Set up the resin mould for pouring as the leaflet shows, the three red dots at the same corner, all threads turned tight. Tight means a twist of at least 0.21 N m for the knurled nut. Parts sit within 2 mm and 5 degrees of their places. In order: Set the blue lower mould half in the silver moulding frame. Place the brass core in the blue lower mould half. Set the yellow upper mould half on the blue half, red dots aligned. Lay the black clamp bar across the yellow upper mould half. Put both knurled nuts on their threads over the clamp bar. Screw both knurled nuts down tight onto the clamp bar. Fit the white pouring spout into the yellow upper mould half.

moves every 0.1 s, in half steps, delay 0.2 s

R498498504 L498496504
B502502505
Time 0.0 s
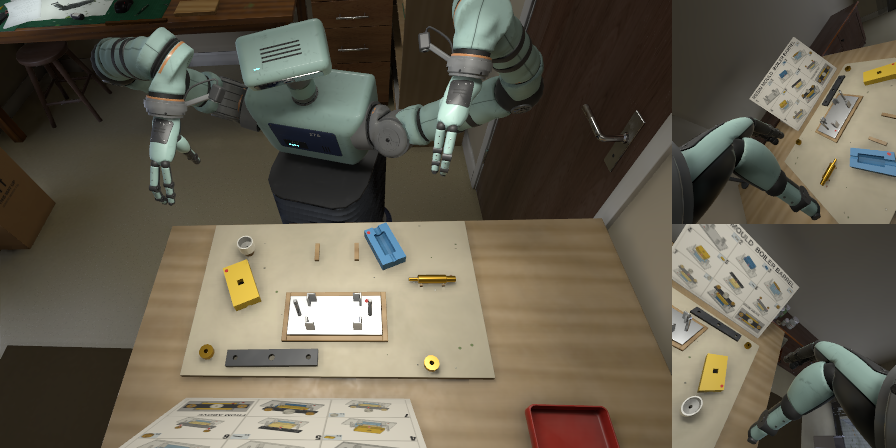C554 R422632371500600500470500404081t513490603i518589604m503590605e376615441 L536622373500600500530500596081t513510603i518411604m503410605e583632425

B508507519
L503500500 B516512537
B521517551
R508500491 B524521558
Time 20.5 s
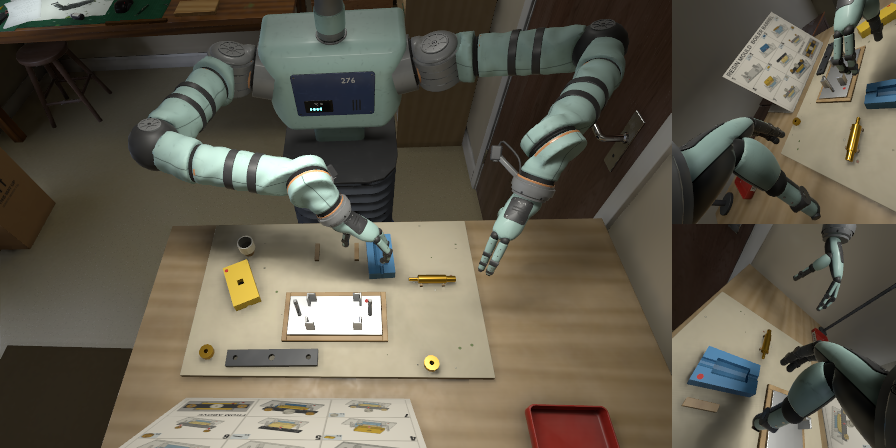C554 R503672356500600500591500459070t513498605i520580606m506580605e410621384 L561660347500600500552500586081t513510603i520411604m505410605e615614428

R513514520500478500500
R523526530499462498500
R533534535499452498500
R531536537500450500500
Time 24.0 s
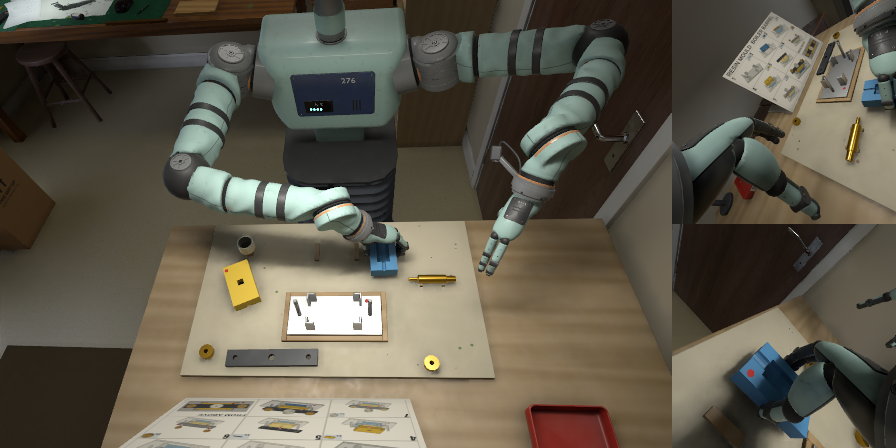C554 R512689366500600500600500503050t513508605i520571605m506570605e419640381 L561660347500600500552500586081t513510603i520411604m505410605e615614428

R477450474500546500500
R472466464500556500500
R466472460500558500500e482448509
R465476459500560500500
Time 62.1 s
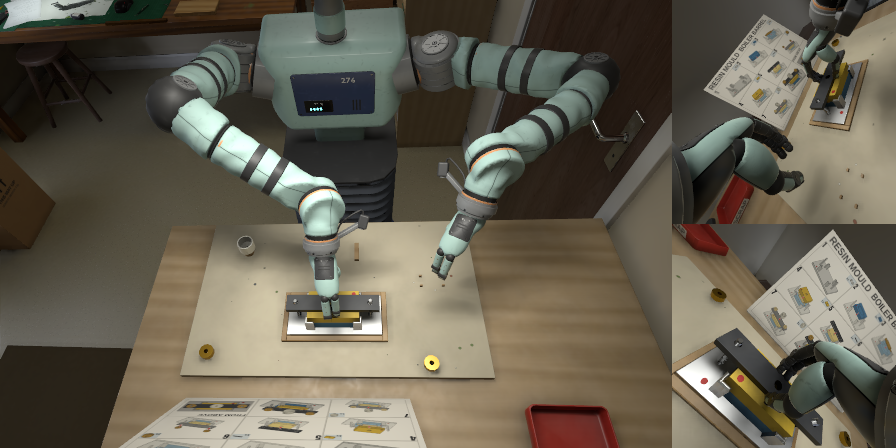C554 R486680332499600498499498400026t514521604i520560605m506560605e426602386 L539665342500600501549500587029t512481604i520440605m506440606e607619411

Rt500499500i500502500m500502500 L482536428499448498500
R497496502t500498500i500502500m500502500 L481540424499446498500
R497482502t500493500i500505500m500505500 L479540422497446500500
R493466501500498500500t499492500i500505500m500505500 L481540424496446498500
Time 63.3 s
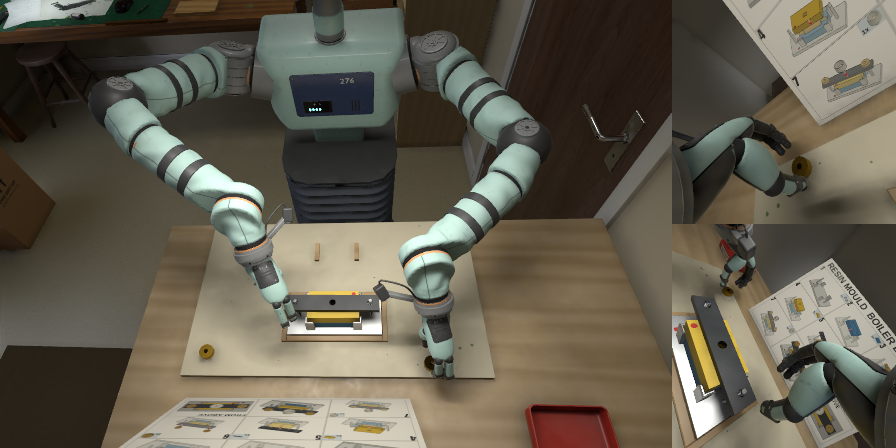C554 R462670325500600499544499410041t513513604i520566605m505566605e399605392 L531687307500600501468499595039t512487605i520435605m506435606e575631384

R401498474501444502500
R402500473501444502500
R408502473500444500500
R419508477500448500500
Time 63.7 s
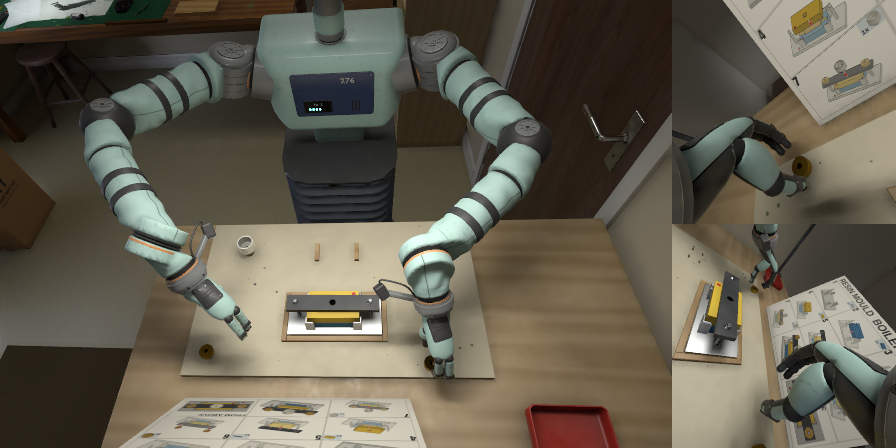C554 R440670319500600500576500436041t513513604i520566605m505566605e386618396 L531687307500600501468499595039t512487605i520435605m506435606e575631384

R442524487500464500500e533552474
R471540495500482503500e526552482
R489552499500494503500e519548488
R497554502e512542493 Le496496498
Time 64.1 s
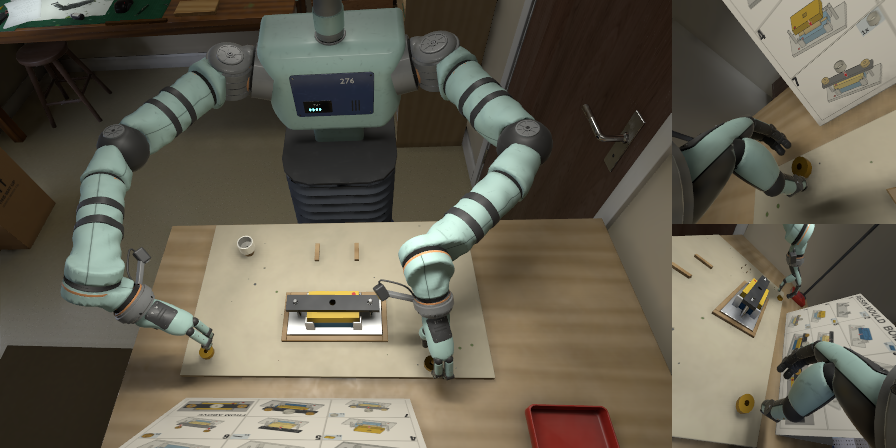C554 R423675314501600500593499463041t513513604i520566605m505566605e389630392 L531687307500600501468499595039t512487605i520435605m506435606e575631384

R501546504e511532494
R502532503
R502516503
hold
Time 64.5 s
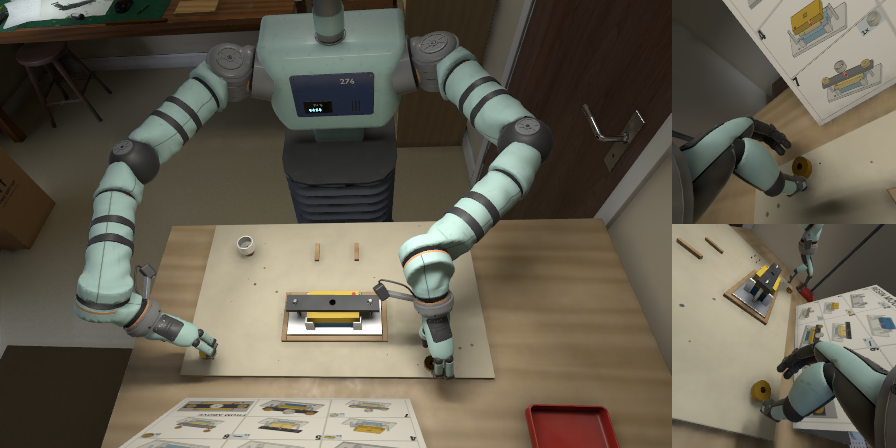C554 R422686314501600501593500464041t513513604i520566605m505566605e390639392 L531687307500600501468499595039t512487605i520435605m506435606e575630384

hold
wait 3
R504496505
hold
hold
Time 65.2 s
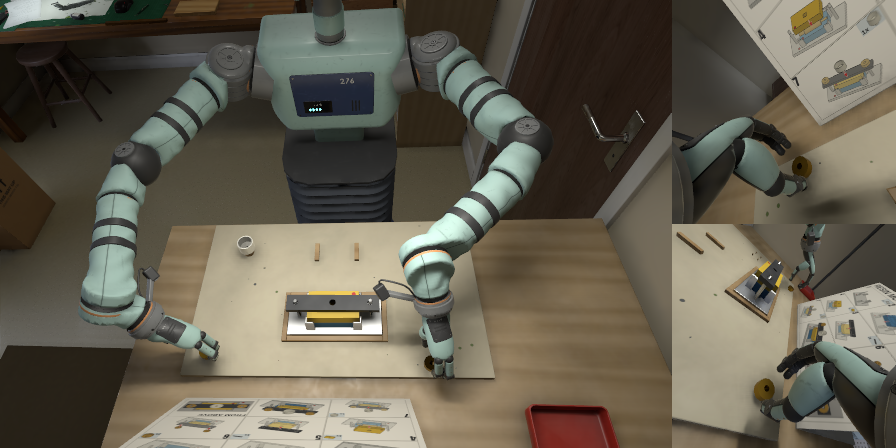C554 R423688313500600500593500464041t513513604i520566605m505566605e390640392 L531687307500600501468499595039t512487605i520435605m506435606e575630384

hold
R502504506 L504504502498500501500
R502512506 L504514502
R502516503 L504520502
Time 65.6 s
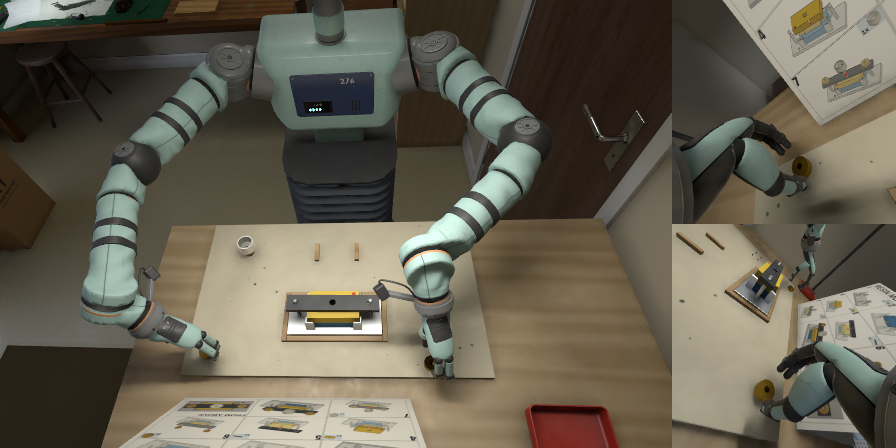C554 R423688314500600500593500464041t513513604i520566605m505566605e390640392 L531687307500600501468499595039t512487605i520435605m506435606e575630384

R502518503t500503500i500497500m500497500 L504520502t500495500i500503500m500503500
R501516504t500505500i500495500m500495500 L501518502t501495499i500501500m500502499
R501514504t500501500i500498500m500498500 L500514503t501490499i500503500m500504499
Rt500504500i500498500m500498500 L501508504t500499500i500501500m500501500
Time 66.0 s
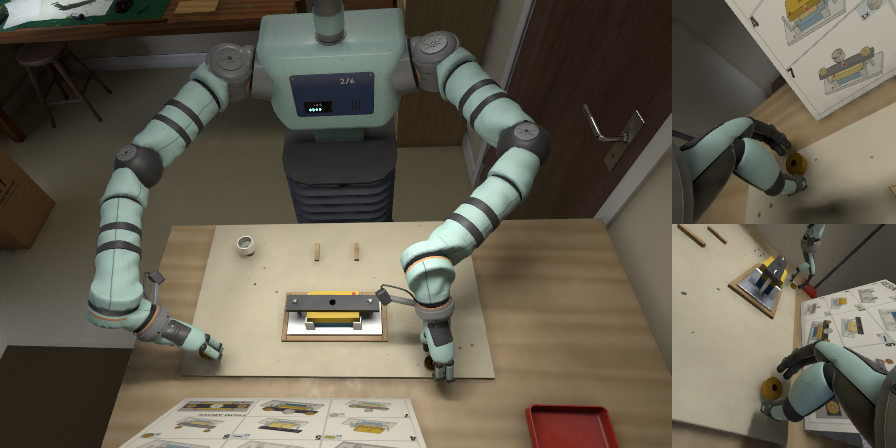C554 R423692314500600500593500464038t513514604i520564605m505565605e391642392 L532692307500600500468500595036t512485605i520436605m506436606e575633384

Rt499501500i500498500m500498500 Lt500495499i500503500m500503500
Rt500503500 Lt500502500m500501500
Rt500508499i500495499m500495499 Lt500499500i500502500m500502500
Rt500504500i500495500m500496500 Lt500497500i500505500m500505500
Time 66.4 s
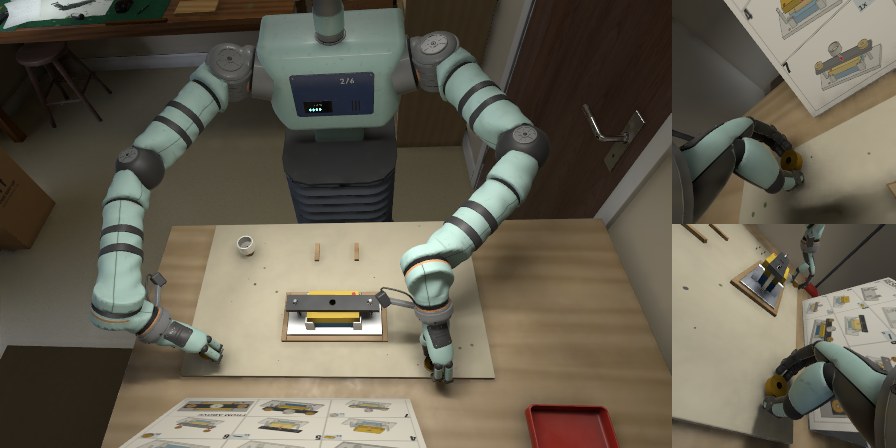C554 R423694314500600500593500464032t513517604i520561605m505561605e391643392 L532694307500600500468500595028t513479604i520438605m506439605e575634384

Rt500503500m500495500
Rt500497500i500501500m500496500 Lt500499500i500505500m500505500
Rt500504499i500499499m500499499 L500496503t500498500i500501500m500501500
Rt501511498i500496499m500497499 Lt500491498i500503499m499503499
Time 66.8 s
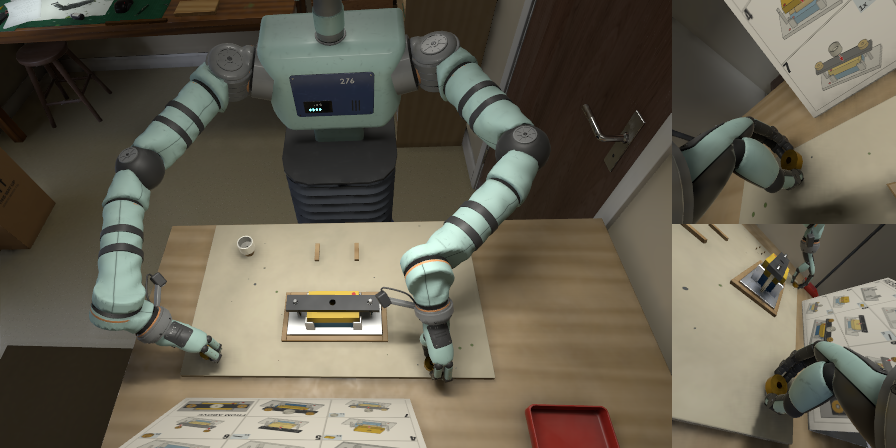C554 R423694314500600500593500464024t513521604i520557605m505557605e391643392 L532694307500600500468500595024t513479604i520442606m506442605e575634384

Rt501509498i500497499m500499499 Lt501484495i499506498m499506497
Rt500506499 Lt501483495i499507498m500507497
Rt500507499i499497500m500497499 Li499508498m500508497
Rt500508498i499495499m500496498
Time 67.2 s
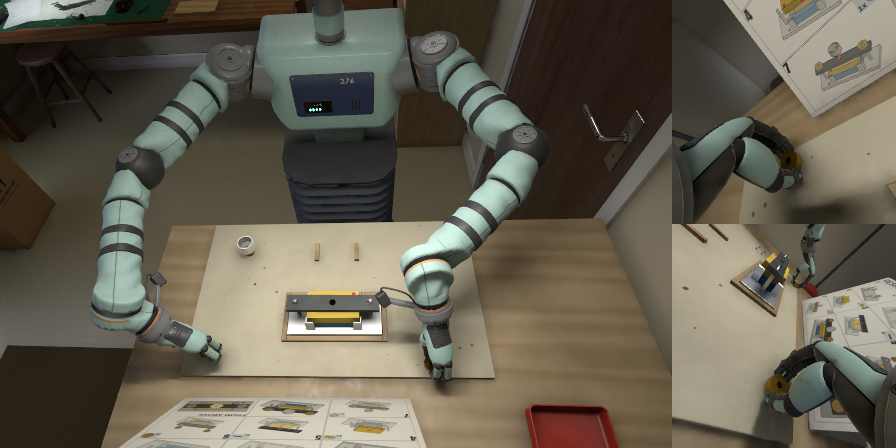C554 R423694314500600500593500464022t513523604i520557605m505557605e391643392 L532694307500600500468500595021t513476604i520443605m505443605e575634384

Lt502485496
Rt501510498i499494499m500494499
hold
R501494504t501511497 L501494502
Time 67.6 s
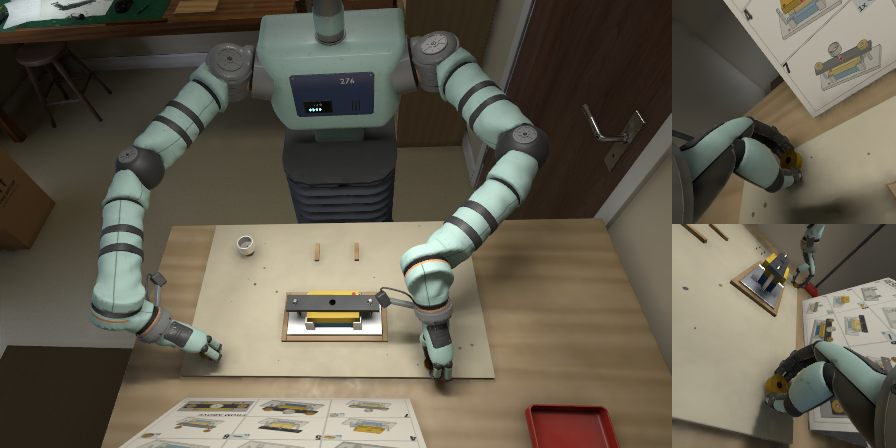C554 R423694314500600500593500464022t513523604i520557605m505557604e391643392 L532694307500600500468500595021t513476604i520443605m505443605e575634384

R501480504 L501482502
R504460505m500495498 L499464506
R520436512498492501500i499494498 L495440509
R539422520500484503500 L488422517
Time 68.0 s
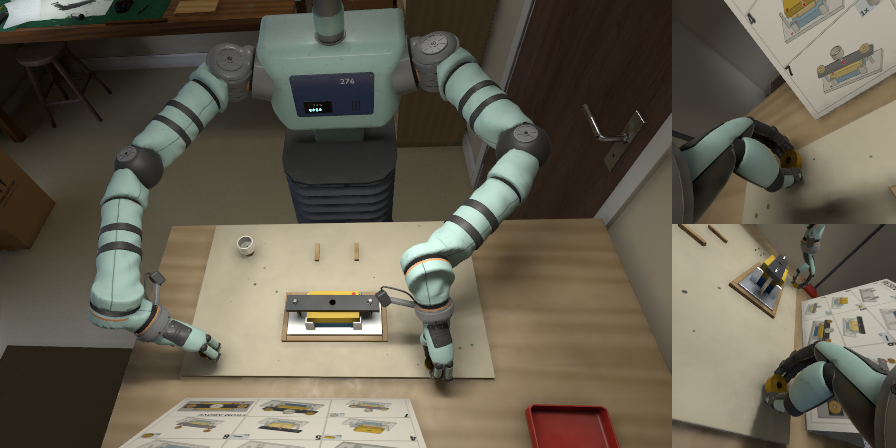C554 R423691314500600500593500464021t513523604i520557605m505557605e390643392 L532692307500600500468500595021t513476604i520443605m505443605e575634384

R566434529501472502500 L467428536500506500500
R588454538502462499500t501514496i500493498m500494497 L448444551500510500500
R595464540502458499500t501515495m500493497e540486479 L439454558500512500500
R595466540500458500500t501515496e546482477 L434458562500512500500
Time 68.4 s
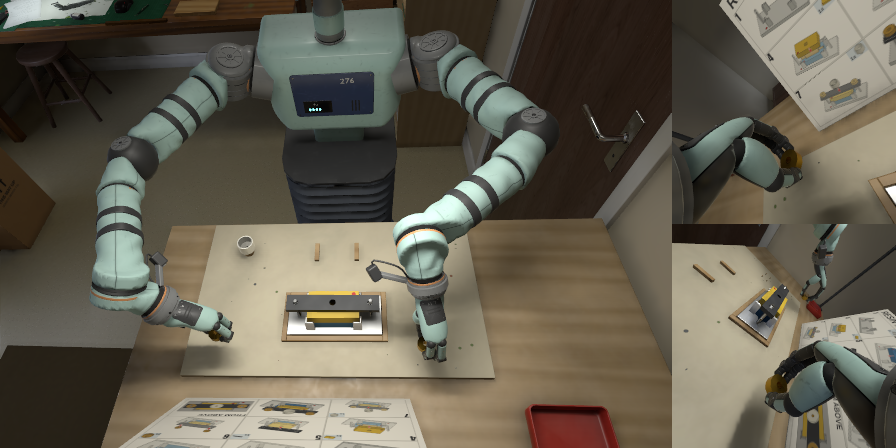C554 R434678319499600500598501480021t513523604i520557605m505556605e391636391 L526677312500600500471500596021t513476604i520443605m505443605e576626385

R596464541500458500500i499493498 L433460563502512499500
R593464541500458500500 L437464562502512499500
R584478539502462499500e563510476 L448486554503510500500
R572494533502468499500 L460508539501508502500
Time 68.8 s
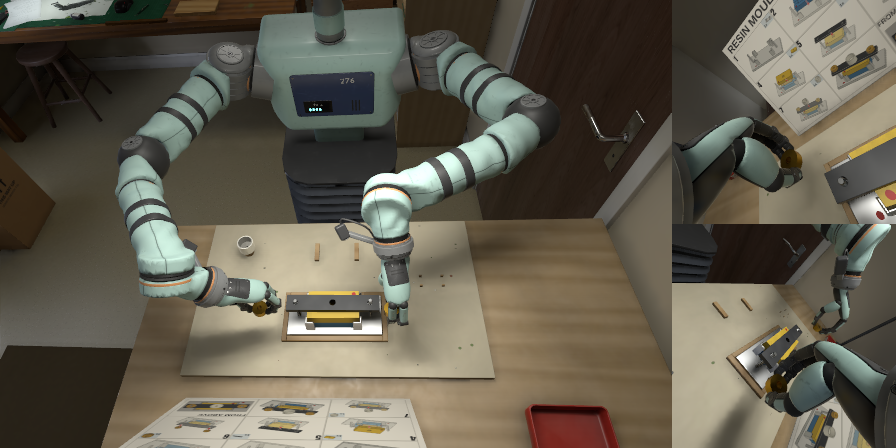C554 R453671326499600500600501509021t513523604i521556605m505556605e399633387 L514670324500600499479501598021t513476604i520443605m505443605e574619385

R543514519500480500500 L474522523
R516524508 L492526509
R502518503 L498514504
L498502504
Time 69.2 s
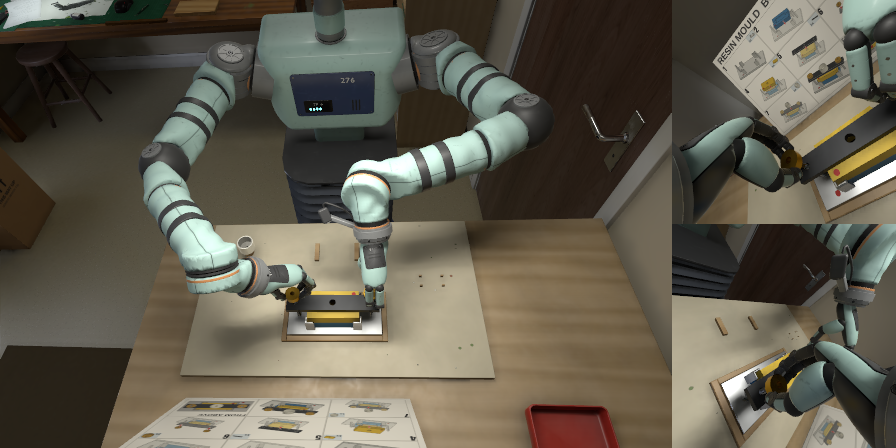C554 R468671332499600500595501532021t513523604i521556605m505556605e409635383 L505672332500600499485501599021t513476604i520443605m505443605e571618384

hold
R499496506
hold
hold
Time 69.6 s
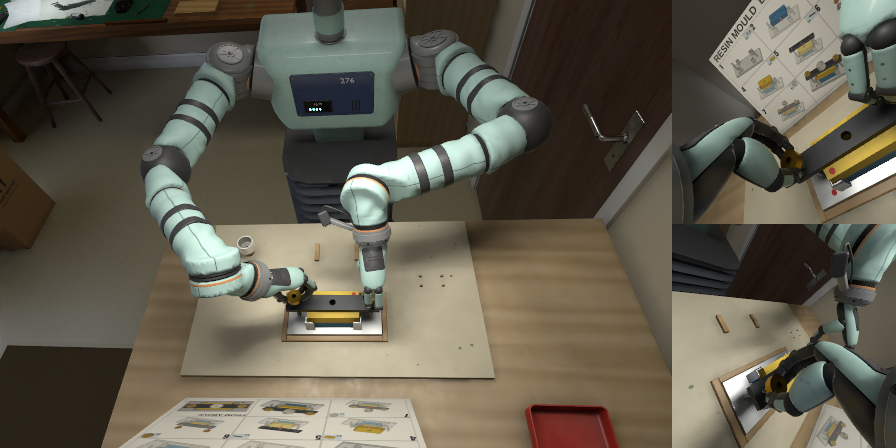C554 R468673332499600500595501532021t513523604i521556605m505556605e409636383 L504673332500600499485500599021t513476604i520443605m505443605e571620384

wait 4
R500498503
hold
hold
R500496503
hold
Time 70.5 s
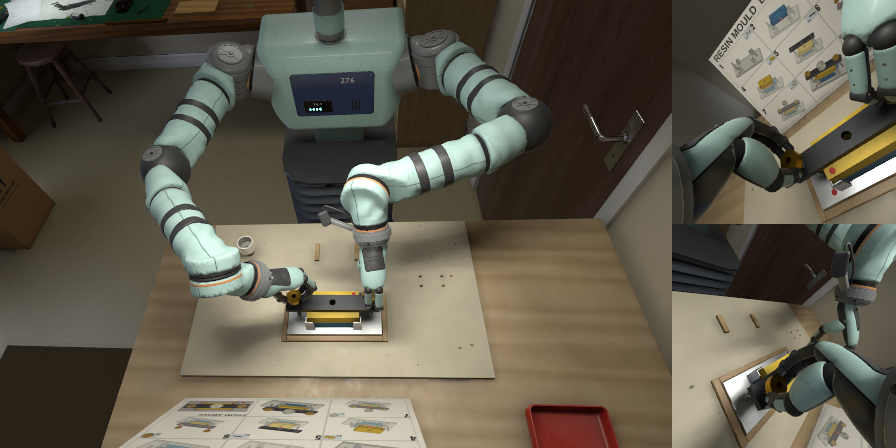C554 R468673332499600500595501532021t513523604i521556605m505556605e409636383 L504673332500600500485500599021t513476604i520443605m505443605e571620384

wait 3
R500498503 L501498502
R499502506 L500502500502500499500
R499506506502498499500 L500506500
R500506503 L500506503i498509498
R500504503 L500504503
L500504503
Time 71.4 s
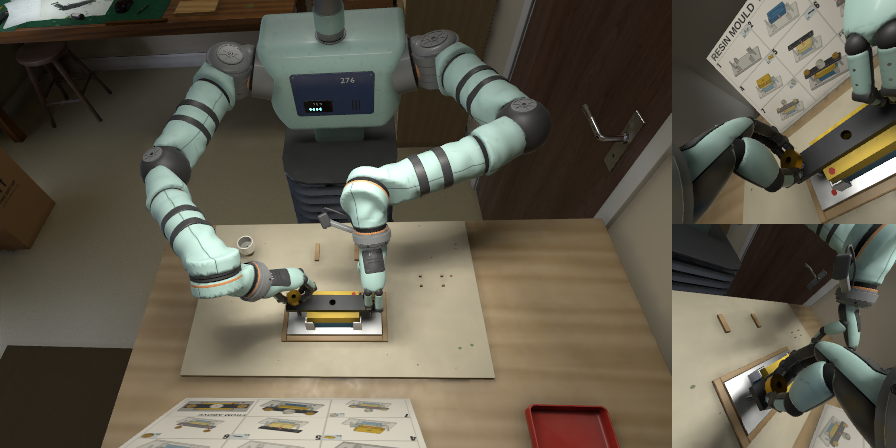C554 R468675332499600500595500533021t513523604i521556605m505556605e409637383 L504674332500600500485500599021t513476604i520443605m505443605e570620383

L501502504
hold
Rt502510497i498495499m500496499
hold
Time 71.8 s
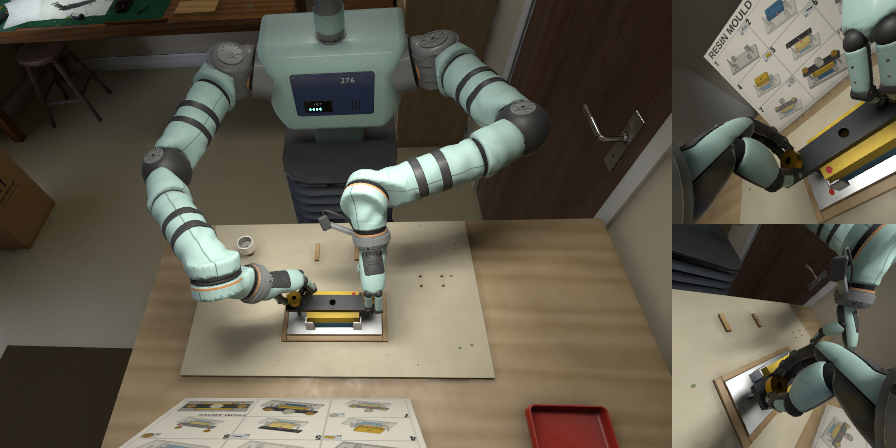C554 R468675332500600501594500533021t513523604i520556605m505557605e409638383 L504676332500600500485500599021t513476604i520443605m505443605e570621383

hold
Rt502517495i499492498m500493498 Lt502478492i498512496m500511496
Rt503523492i499488497m500490496 Lt503476491i498513496
R500498503497506500500m499489496 L500500503500506500500
R501498504497518500500t503523492 L501500502500518500500m500512496
R500498503500544500500t503524491i498487496m499488496 L500498503500544500500
R500498503501580502500t503525490 L500500503501580502500t502476491
R500498503500602500500t503526490i498487496e430476527 L500500503501602502500t502477491m500511496
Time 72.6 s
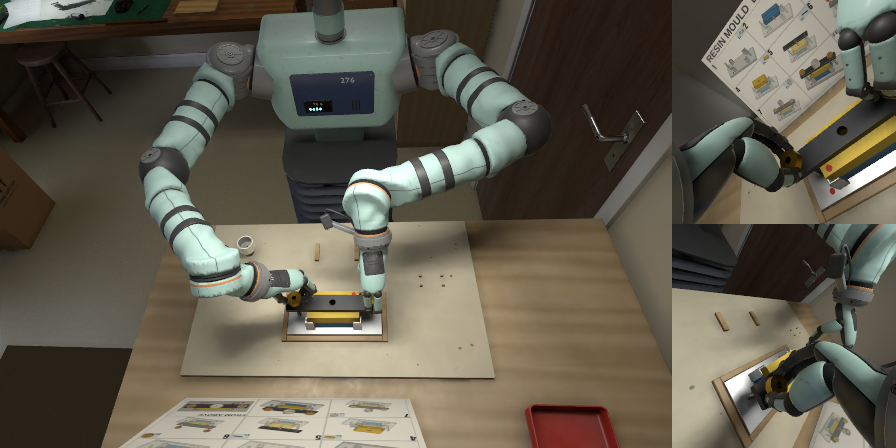C554 R468675332500600499596500527020t513523604i520555605m505556605e407638384 L505676332500600500491500600020t514476604i519443605m505444605e572622384

R500498503499608498500t503525490 L501500504500608500500t502478492i499512496e541536516
R500498503499608498500t503523491i498488496m500490496 L500500503500610500500t502479493
R500498503499608498500t503521493i498490497m501491497 L500500503500610503500t502480493m499511496
R500498503499608498500t502519493m501492497 L500498503501610504500t503480493
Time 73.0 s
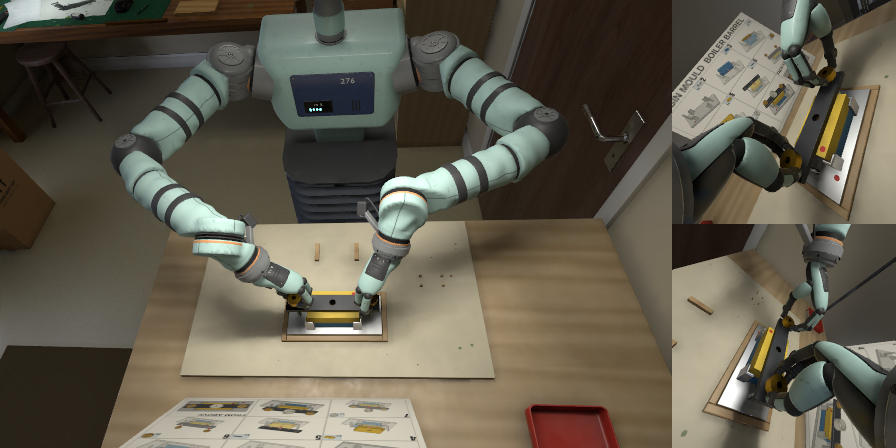C554 R468675333499600500591501458020t513523604i521555605m504555605e393632390 L505676332501600501557499582020t512475604i519443605m506443605e582629387

R500498503500608500500t502518494i498491497m500493497 L500498503501610502500i498511497
R500498503500610500500t501509498i499495499m500496499 L500500503501610502500t502490497i499506499m500505498
R500498503498610501500t500501500i500499500m499500500 L498500504501608502500t499500500i501500500m501500500
R500498503498578501500t500499500i500501500m500501500 L497498505498578501500t500501500i500499500m501499500
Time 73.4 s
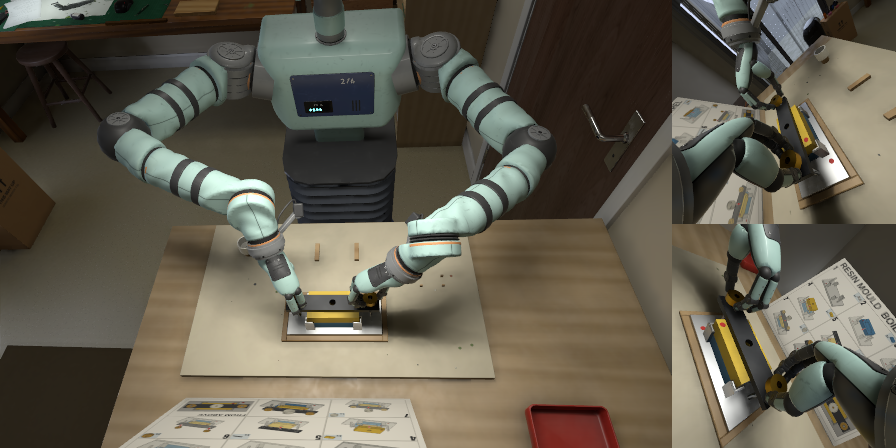C554 R468675333500600501530501405020t514523604i520556605m505556605e395621390 L505676332501600500599499512020t512476604i520443605m505443605e577638385

R500498503500522503500t500499500i500502500m500501500 L495498504500524500500t500501500i500498500m501498500
R501498504500466503500t501499500i500502500m500502500 L495498504500466497500t500501500i500497500m500498500
R501500504501422502500t501498500i500503500m500503500 L498496504500422497500t500501500i500497500m500497500
R500498503500398500500t500497500i500503500m500504500 L500496503499398498500t500502500
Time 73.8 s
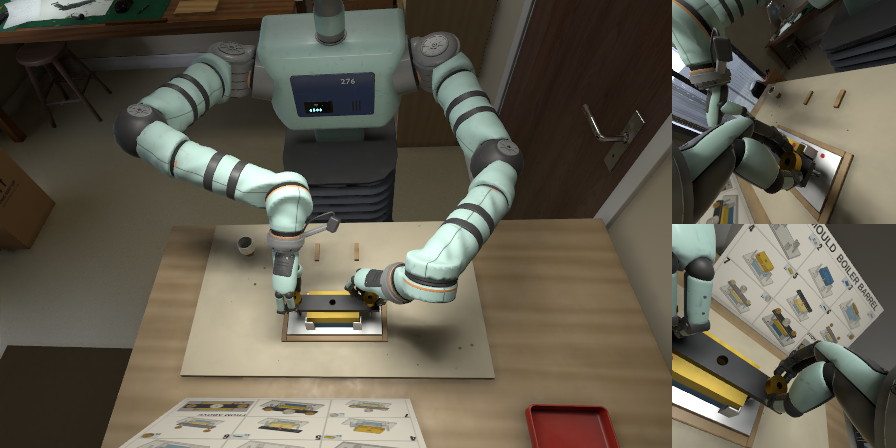C554 R468676332500600500478500403024t513521605i521557605m505557605e406615386 L505676332500600501592501460025t512479604i520442605m506442605e564639381

R497496502502392499500i500502500 L500496503498392501500i500500499e571470528
R497496502500392497500m500501500 L500496503498390501500i500501500
R498496501500392497500 L500496503498390501500t501501500i500500501
R499496498499392498500 L500496503498392501500t501501500i500499501
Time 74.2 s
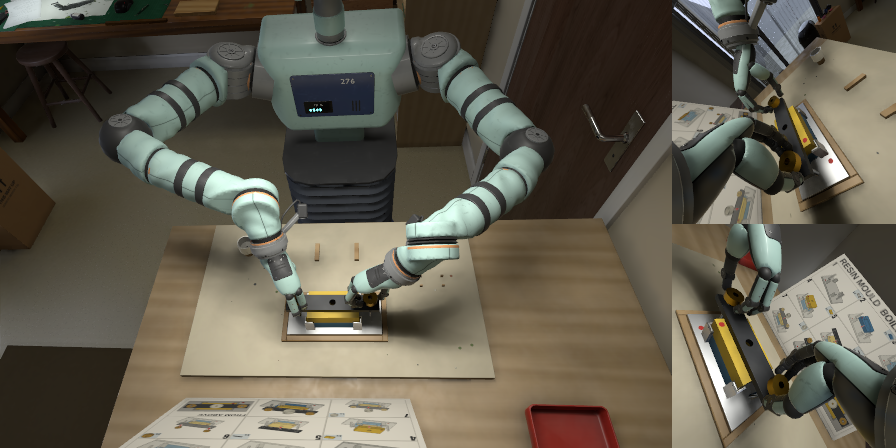C554 R468676333498600501546502411030t514518605i521560605m505561605e394623390 L504676332502600501596498529029t511481604i520440605m506439605e580636386

R499498498500390497500i499501500 L500496503498392501500i500499500
R500498500503390498500t499505500i499495500m500495500 L498496501497390500500t501495500i500506500m500505500
R502498503502392499500 L498494501497392500500
R504498505500422497500t499505500i500495500m500495500 L500494503497424500500m500505500
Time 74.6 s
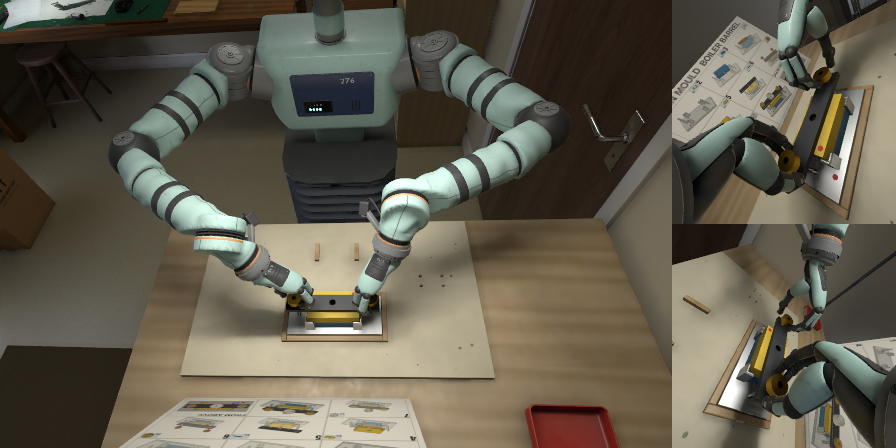C554 R468676333499600500597501474031t513518605i520561605m505561605e395634389 L504676332500600502542498591030t512482604i520439606m506439605e580625387

R501496504500476500500t500503499i500498499m500499499 L501494502499478498500t500497499i500503499m500502499
R501494504500534503500t502518494i499491497m500493497 L501494504499532498500t501485495i499509497m499508497
R501496504500580503500t503530487i498484495m500486494 L501496504499578498500t503473489i498514495m499513494
R501496504500602500500t505535482i497481493m499483492e433472528 L501496504500602500500t503470487i497516494m499515493
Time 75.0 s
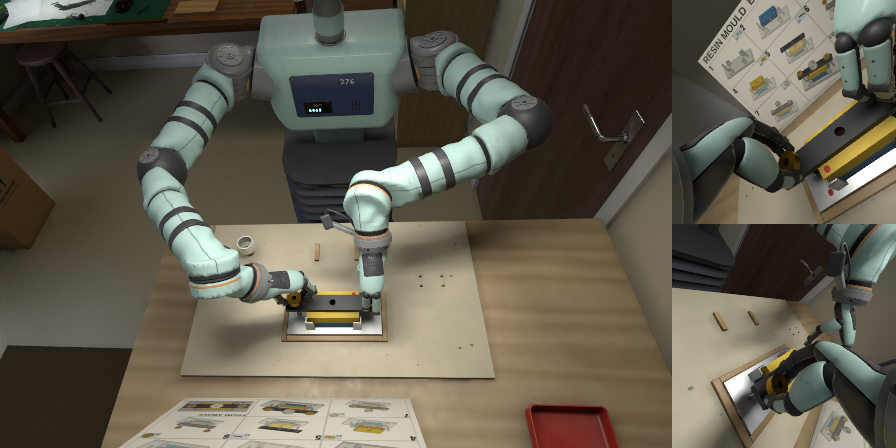C554 R468676332501600500596499528024t513521605i520558606m505557605e406637384 L504676332499600501491499600023t513478605i520443606m506442606e571619384

R501494504499608498500t505534483 L502494503500608500500t503470486i497516494m500516493
R501494504499610498500i497481493 L503494500498610501500
R501494504499610498500t505532485i498482494m501485494 L503494500500610503500t502472488i498515495
R502494503499608498500t505529488i499483495m501487495 L502494499500610503500t501474489i498514495m499514494
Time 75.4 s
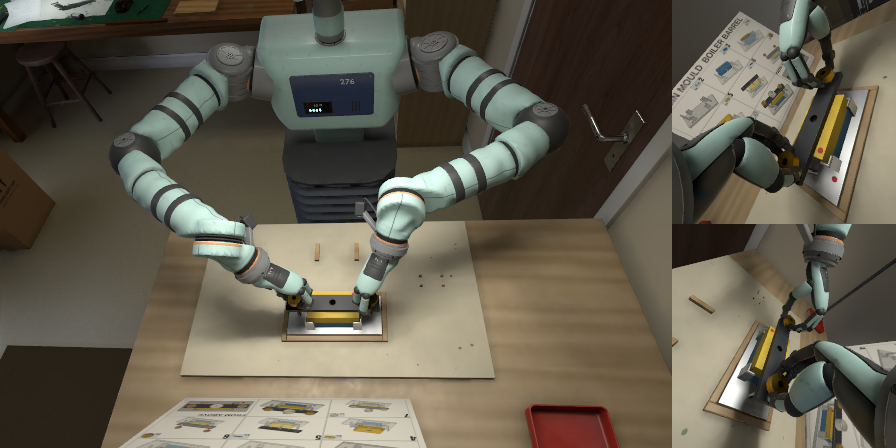C554 R468676332498600500591502458019t512524604i519557605m504555604e393631390 L504676332501600501557498582018t514475604i520446605m505443605e582626387

R502494503499608498500t504526490i499485496m501488496 L500494500500610503500t500477491i498512496m499513495
R502494503500610500500t502514496i499492498m500493498 L498494501500610503500t500488496i499506498m500506498
R501496502498610501500t500501500i499500500m499499500 L498494501501610502500t500499500i499500500m501500500
R500494503497584502500t501500500i499501500m499500500 L497494502500586503500t500501500i500499500m501499500
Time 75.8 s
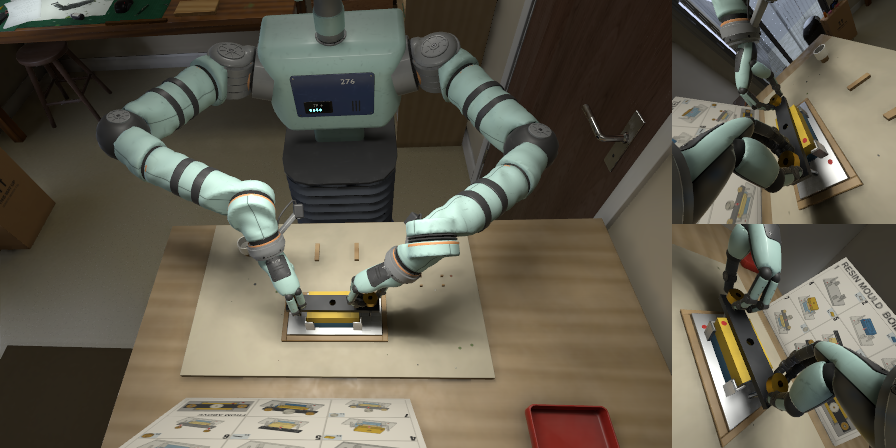C554 R468676333500600501530501405020t512524604i520557605m505556605e396619390 L505676332501600501599499513018t514476604i520446605m505443605e578637385

R500494503497540502500t501500499i499502499m499501499 L495494504500542503500i500499500m500498500
R500496503498512501500t501500499i499503499m500502499 Lt499501500i500498500m500497500
Rt501499499i500503500m500503499 Li500497500m500497500
Rt501497500i500504501m500504500 Lt498502499i500496500
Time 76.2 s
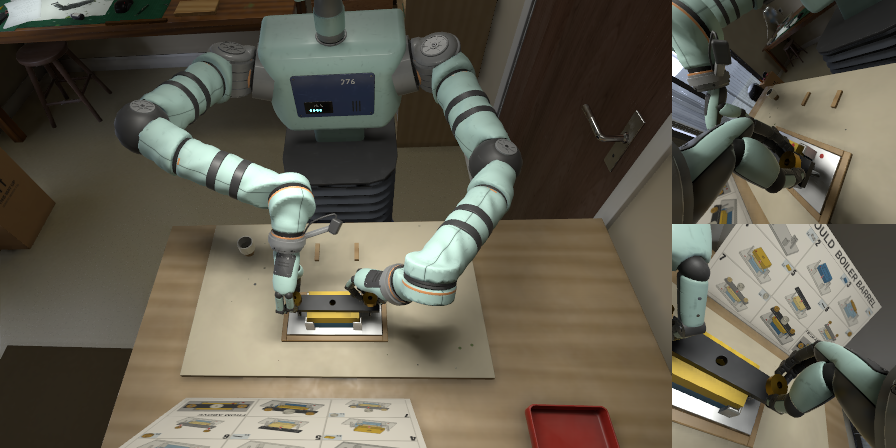C554 R468676333500600500472500404024t511521604i519558605m504557605e408613386 L505676332500600501589501455023t516479604i520444605m506442605e562638380

Ri500501500m500502500 Lm500500499
R498496501500494500500i500499500m500499500 L500496503499494498500m500501500
R498496501500482500500t501498501m501499501 L498494504499482498500t499500499
R501496502502456499500i501500500m501500500 L498496504500456500500
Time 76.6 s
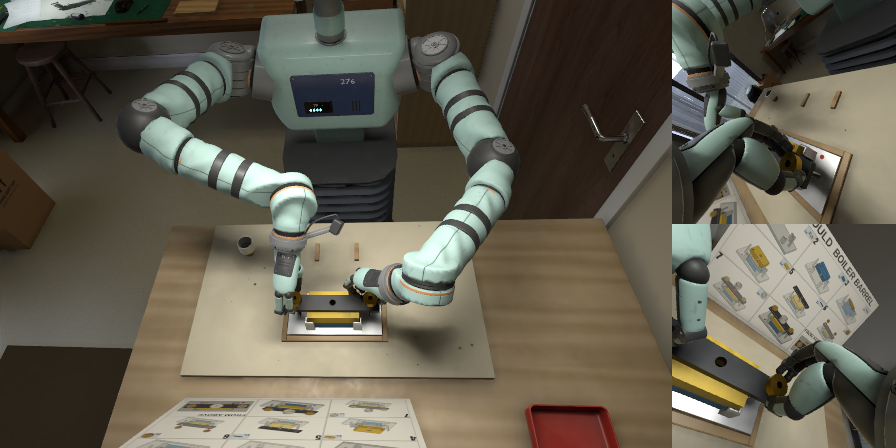C554 R468676333500600500471500404030t512519604i519562605m504561604e409613386 L504676332500600501589501454029t515482604i520440605m505439605e562638380

R501498504502420499500m501501500 L500496503500422500500t500499500
R500496503500398500500m501501500 L501496504500400500500
R497496502500392500500 L501496504498392501500t500500501m500499500
R497498502500392497500 L500496503498390501500
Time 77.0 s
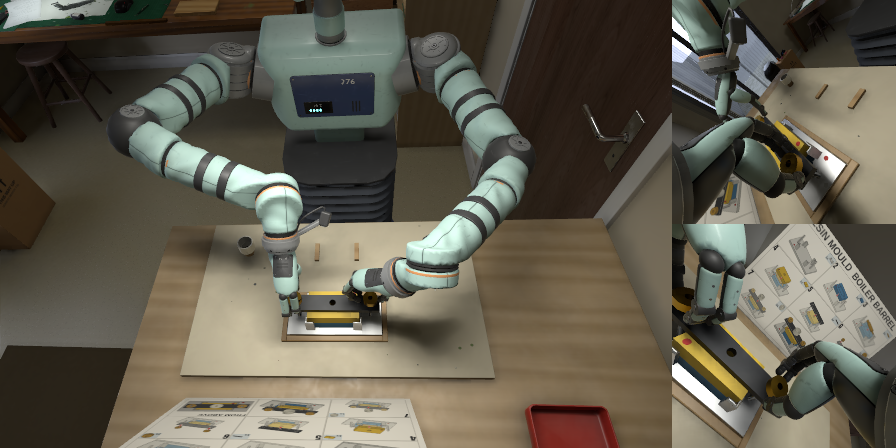C554 R469676332499600501506501400031t512517605i520561605m505560605e400617388 L504676332501600501599499488029t514482603i520440605m505440605e572638383

R497498500500390497500 L500496503498392501500t499501501i500499500
R499496498500390497500 L500496503498392501500
R500498500500392497500 L498496501498392501500
R501498502500392497500t500506499i500496500m500496500 L498496501499392498500t500495500i500505500m500505500
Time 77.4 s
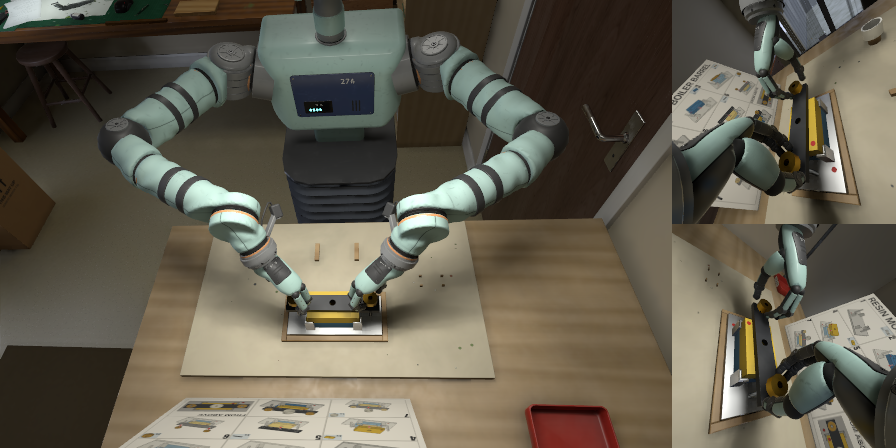C554 R468676333498600501571502429032t513517605i520561605m506561605e392627391 L504676332501600501582498558030t514482604i520440605m505439605e583630388

R502498503502390499500 L501496502499390498500t500495500m500500501
R502496503502422499500t500506500i500496500m500496500 L501494502497422500500t500495500i500505500m500499500
R501496504500478500500i500501500m500501500 L500494503498478497500i499502500m500503499
R502496506501534502500t501512497i499493499m499494498e475492510 L501494504500534497500t501486496i498507498m499509497
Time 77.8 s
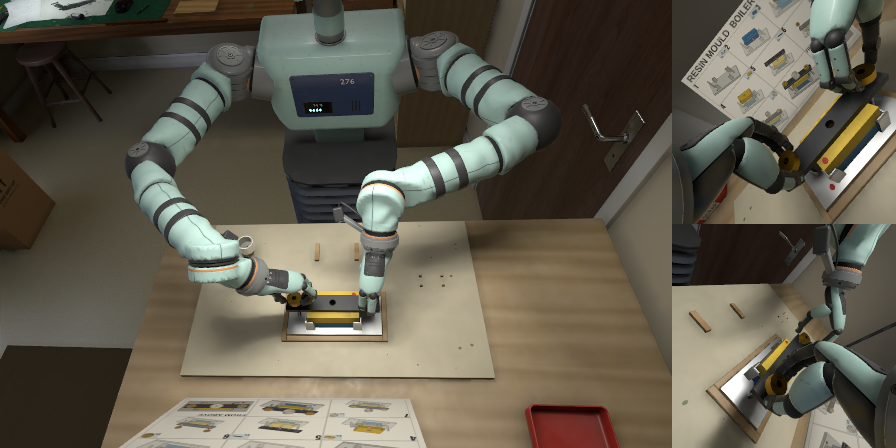C554 R468676332499600500599501516025t513521604i520559605m506558605e404636385 L504676332499600501502499600026t513479604i521442605m506440606e573620385

R499496506501578502500t503526490i498486496m499487495 L501496504500578500500t502478492i498510497m499512496
R501496504498602501500t506537481i498481493m499482492 L501496504500602500500t502476491i498512496m499512496
R501496504497610500500t506534483m500485493 L501496504500610500500t502475489i499513495m500513495
R501496504499610498500i497481494m500485494 L500496503500610503500t502473488i498515495m500515494
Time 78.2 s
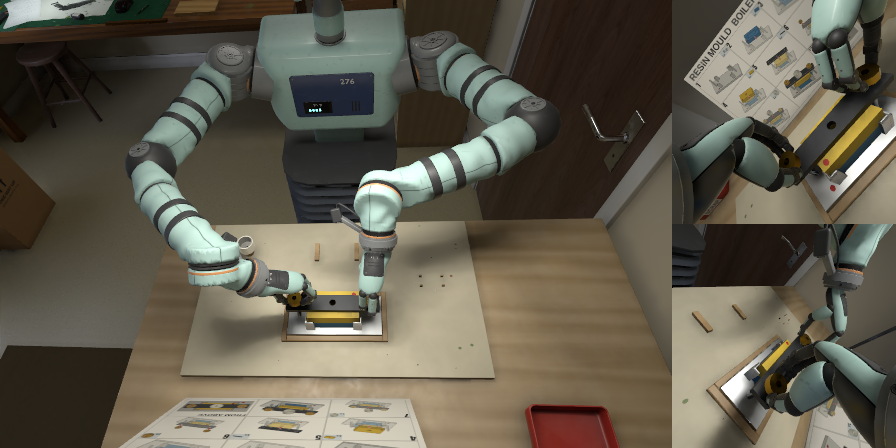C554 R468676332499600501600501499020t511524604i520557605m505556604e400635387 L504676332500600501519499598020t514476604i520444605m505442605e577622386

R504494505500608497500t507530486i497483495m500487495 L501496502500608503500t503471486i498515494m501516493
R504494505499608498500t507526489i497486496m499489496 L500494500500608503500t504469485i498517494m500517493
R504496505499608498500t508522492i498489497m499491497 L498494501500610503500t503470486i498516495m500516494
R502496503499610498500t504511497i499494498m500495498 L497496502500610503500t501484495i499507498m500508498
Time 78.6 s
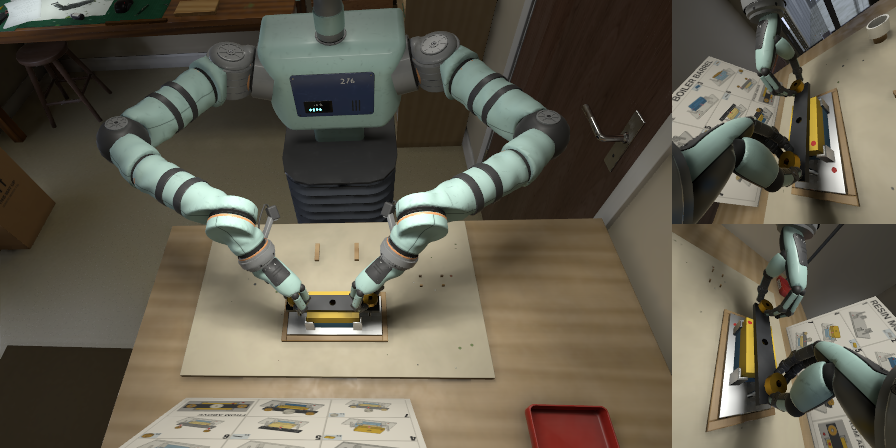C554 R468676332498600501573502432018t510525604i520556605m506554604e392623391 L504676332501600501580498560019t513475604i520445605m504442605e582631387

R504496502498610501500t499500500i500499500m501500500 L497494502500610500500t499499500i499499500m500499500
R504494502497578502500t499500500i500501500m501501500 L495494504500578500500t499500500i499498500m500498500e409508475
R501496502497524502500t500500499i500502500m500501500 L497496505500522500500t499500500i499498500m500497500
R501496502500468500500t502500500i500503500m500502500 L498498504500468497500t498500499i500497500m500497500
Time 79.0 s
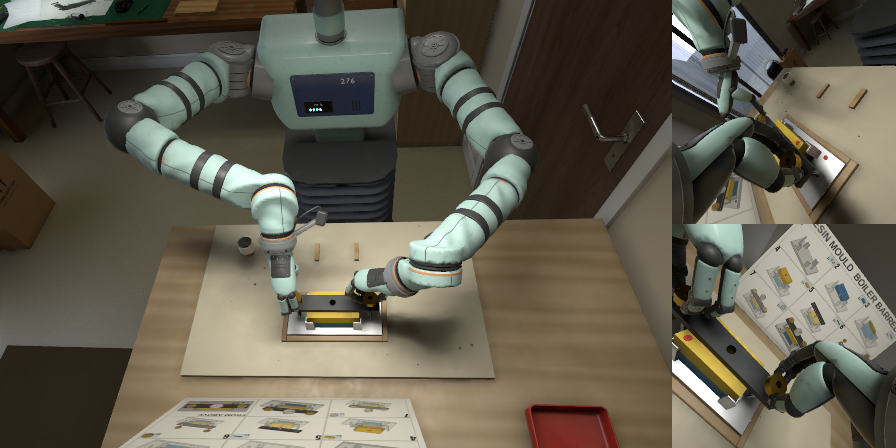C554 R468676332500600501489501401021t509522604i520556605m505555605e404613387 L505676332500600500596500471021t514478605i520445605m504443605e567638381

R502496503500422500500t502499500i500503500m500503500e440532514 L498498504499422496500t498500499i500497500m500496500
R500498503500398500500t503495500i500504500m500505500 L498498504499398498500t499500499m500498500
R497496502500392500500t504496500i500502500 L501498504500392500500m500501500
R497496502500392497500t503498500m500502500 L500496503500392500500
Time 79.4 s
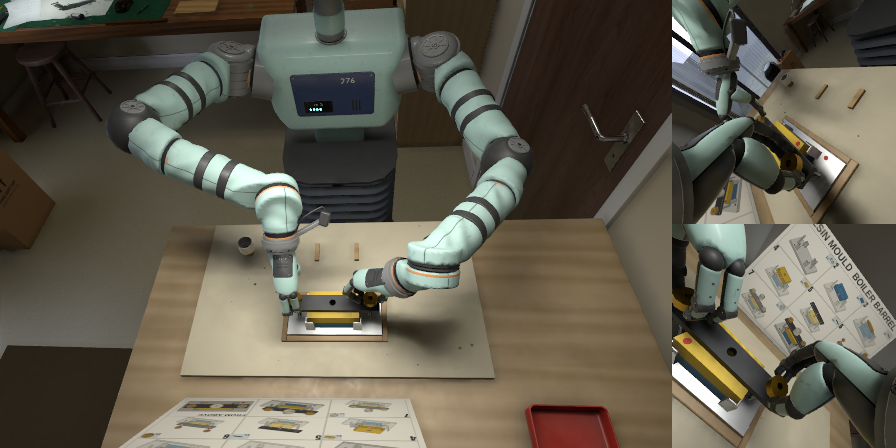C554 R469676332499600501506501400026t509520604i520559605m506558605e401615388 L504676332501600500599499488028t513481604i520442605m504440605e572639383

R497498500500392497500 L500496503498392501500t500501500m500501500e525462513
R499496498500392497500 L500496503498392501500t500502500i500499500m501499500
R500498500500392497500 L500496503499392498500
R501498502502392499500t501505500i500495500m500495500 L501498502499390498500t500497500i500504500
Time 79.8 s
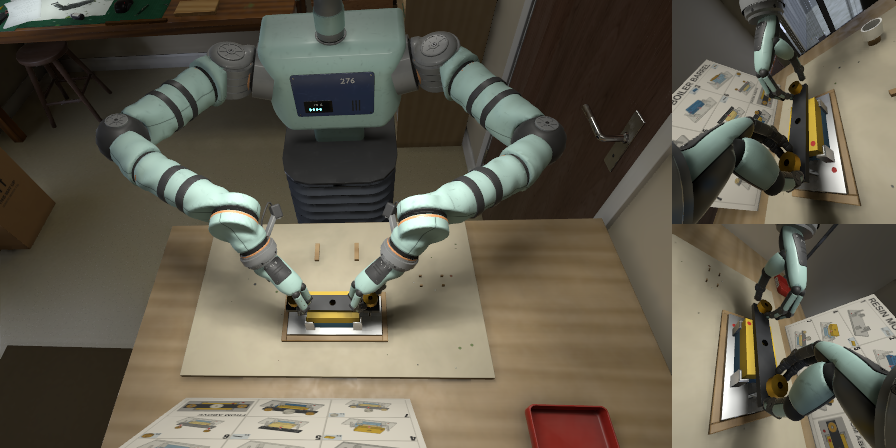C554 R468676333498600501571502430032t512517604i520561605m505562605e392625391 L504676332501600501582498557027t513480604i520441605m504440605e583633388

R500498503502390499500 L500496500499390498500i500504500
R501496504502422499500i500495500 L501494502498422497500
R502496503500478500500t500504500i499499500m499500500e531516491 L504494502498478497500t500497500i500498500
R501496504500534503500t500499500i499498499m500499500 L502494503499534498500
